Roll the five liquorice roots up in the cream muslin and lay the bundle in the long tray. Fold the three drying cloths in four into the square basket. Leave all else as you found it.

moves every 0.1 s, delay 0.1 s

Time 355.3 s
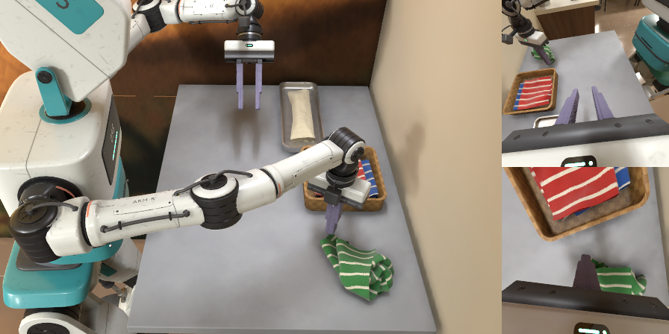C544 R549732439500600500583500444000e485664400 L499693509499571429400500501033e429661578

R499500500500516500500
R499500500500516500500
R499500500500517500500
R499500500500517500500
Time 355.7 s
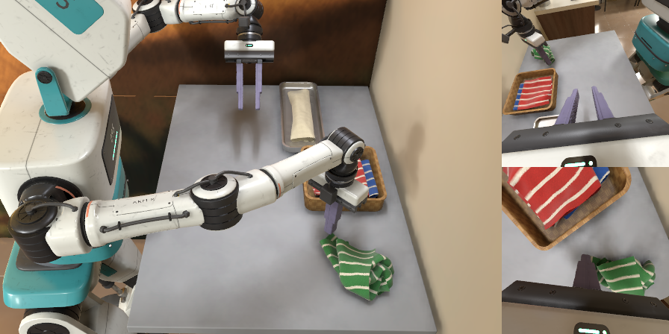C544 R548732439500600500569500427000e485664399 L499693509499571429400500501033e429661578

R499500500499517500500
R499501500499517500500
R499500500500517500500
R499500500500518500514e499495498
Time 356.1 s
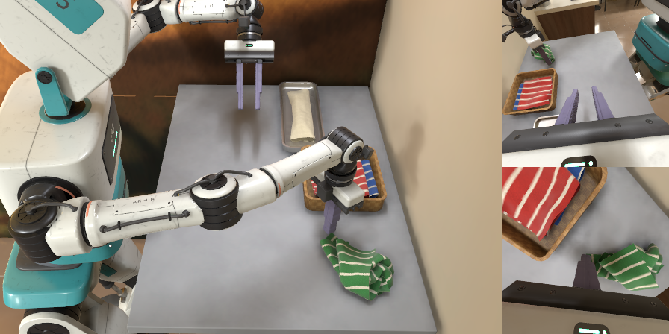C544 R548733439500600500547500412000e485663399 L499693509499571429400500501033e429661578

R500500500500518500500
R499500501500517500500
R499500500500518499500
R500500499500518499500
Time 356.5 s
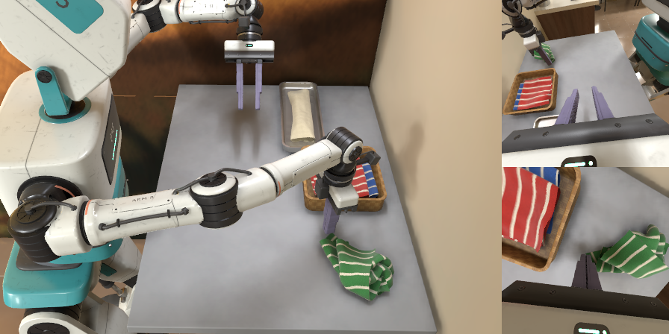C544 R548733439500600500518500402014e485662398 L499693509499571429400500501033e429661578

R499500500500517500500
R499500500500517500500
R499500500500517500500
R499500500500517500500
